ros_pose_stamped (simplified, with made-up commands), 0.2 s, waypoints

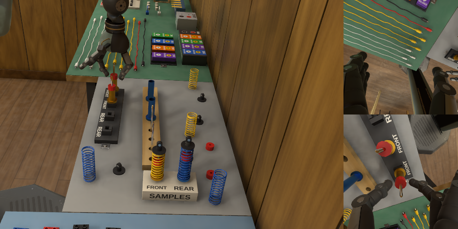R 400 -44 911, -3 2 -100, -80 59 4, 33, tips 0 -26 145, 23 102 129, 0 24 146, -23 94 136. L 445 276 1079, 0 0 -100, 0 -100 0, 126, tips 0 76 145, 23 -74 147, 0 -74 147, -23 -74 147. Base. Camera 153 -1054 1451, 35 76 -55, 93 -37 8
right_pose: {position: {x: 0.3996, y: -0.0441, z: 0.9111}, orientation: {x: 0.450, y: -0.893, z: -0.016, w: 0.007}}
right_gripper: {position: 0.0329}
right_thumb: {thumb_x: 0.0000, thumb_y: -0.0263, thumb_z: 0.1450}
right_index: {index_x: 0.0230, index_y: 0.1024, index_z: 0.1294}
right_middle: {middle_x: 0.0000, middle_y: 0.0243, middle_z: 0.1461}
right_ring: {ring_x: -0.0230, ring_y: 0.0942, ring_z: 0.1363}
left_pose: {position: {x: 0.4454, y: 0.2760, z: 1.0790}, orientation: {x: 1.000, y: 0.001, z: -0.002, w: 0.001}}
left_gripper: {position: 0.1261}
left_thumb: {thumb_x: 0.0000, thumb_y: 0.0757, thumb_z: 0.1449}
left_index: {index_x: 0.0230, index_y: -0.0740, index_z: 0.1465}
left_middle: {middle_x: 0.0000, middle_y: -0.0740, middle_z: 0.1465}
left_ring: {ring_x: -0.0230, ring_y: -0.0740, ring_z: 0.1465}
base: {forward: 0.0000, left: 0.0000, turn_left: 0.000}

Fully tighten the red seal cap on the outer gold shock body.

right_pose: {position: {x: 0.4003, y: -0.0438, z: 0.9114}, orientation: {x: 0.454, y: -0.891, z: -0.014, w: 0.010}}
right_gripper: {position: 0.0265}
right_thumb: {thumb_x: 0.0000, thumb_y: -0.0213, thumb_z: 0.1450}
right_middle: {middle_x: 0.0000, middle_y: 0.0203, middle_z: 0.1471}
right_ring: {ring_x: -0.0230, ring_y: 0.1022, ring_z: 0.1293}
left_pose: {position: {x: 0.4455, y: 0.2761, z: 1.0794}, orientation: {x: 1.000, y: 0.001, z: -0.001, w: 0.000}}
base: {forward: 0.0004, left: 0.0003, turn_left: 0.001}
